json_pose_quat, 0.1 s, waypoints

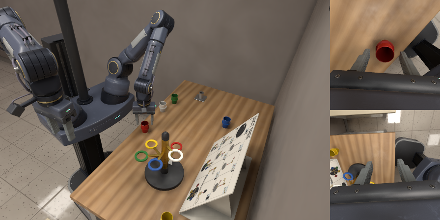R 423 -299 359, 0 0 -100, -97 -26 0, 54. L 317 130 66, 0 0 -100, -74 -67 0, 64. Base. Camera 956 -454 816, -51 60 -61, 75 66 2
{"right": {"position": [0.423, -0.299, 0.359], "rotation": [0.001, 0.792, -0.610, -0.002], "gripper": 0.054}, "left": {"position": [0.317, 0.130, 0.066], "rotation": [0.001, 0.914, -0.405, -0.002], "gripper": 0.064}, "base": [0.000, 0.000, 0.000]}

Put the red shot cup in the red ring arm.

{"right": {"position": [0.422, -0.300, 0.359]}, "left": {"position": [0.317, 0.130, 0.050], "rotation": [0.001, 0.914, -0.405, -0.001]}}
